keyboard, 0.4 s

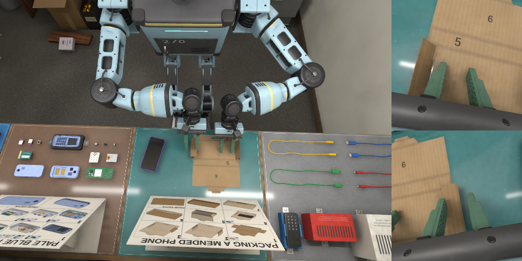R -18 882 292, -2 82 -58, -100 -1 2, 31. L 130 915 287, -2 82 -58, -100 0 2, 32. Base. Camera 932, 0 93 38, 100 0 0

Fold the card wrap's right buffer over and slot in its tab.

R> d12 f14 x9 L> x1
